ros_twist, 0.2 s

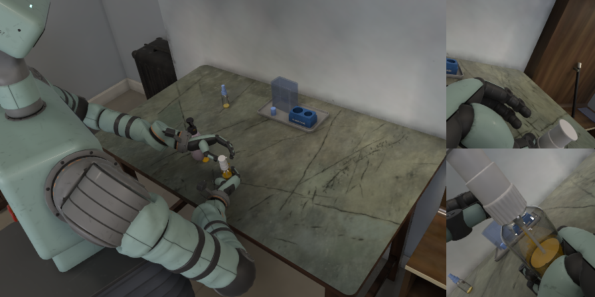R 426 73 86, 33 95 0, 94 -32 -10, 0, tips -18 19 86, 19 30 65, 5 25 62. L 412 30 158, 4 -93 -36, -100 -4 -2, 19, tips 12 -31 100, 20 -63 106, 3 -61 105. Base. Camera -11 -693 887, 39 66 -64, 79 -60 -14

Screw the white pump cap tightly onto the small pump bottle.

right_twist: {linear: {x: 0.013, y: 0.000, z: -0.007}, angular: {x: -0.09, y: 0.08, z: -0.32}}
right_gripper: {position: 0.000}
right_thumb: {thumb_x: 0.000, thumb_y: 0.000, thumb_z: 0.000}
right_index: {index_x: 0.000, index_y: 0.000, index_z: 0.000}
right_middle: {middle_x: 0.000, middle_y: 0.000, middle_z: 0.000}
left_twist: {linear: {x: -0.003, y: 0.005, z: -0.002}, angular: {x: -0.06, y: 0.01, z: 0.46}}
left_gripper: {position: 0.047}
left_thumb: {thumb_x: 0.008, thumb_y: 0.034, thumb_z: 0.002}
left_index: {index_x: 0.000, index_y: 0.000, index_z: 0.000}
left_middle: {middle_x: 0.000, middle_y: 0.000, middle_z: 0.000}
cmd_vel: {linear: {x: 0.000, y: 0.000}, angular: {z: 0.00}}
